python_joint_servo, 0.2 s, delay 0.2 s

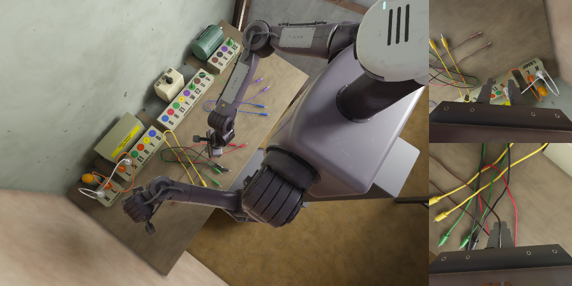R joints 63 -5 -122 83 -45 -34 -50, 305 116 871, 19 18 -97, 68 -73 -1, 3. L joints -5 -1 29 116 52 -104 -114, 368 424 1030, 26 -4 -97, 57 81 12, 30. Torso joints 928. Base. Camera 173 328 1939, 11 -23 -97, -80 -59 5
right.servo_j([1.102, -0.087, -2.125, 1.453, -0.790, -0.587, -0.868])
right.gripper.move(0.003)
left.servo_j([-0.090, -0.010, 0.498, 2.023, 0.901, -1.817, -1.989])
left.gripper.move(0.030)
torso.move(0.928)
base.move(0.000, 0.000, 0.000)

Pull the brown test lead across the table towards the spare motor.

right.servo_j([1.235, 0.004, -2.058, 1.721, -0.756, -0.684, -0.845])
right.gripper.move(0.000)
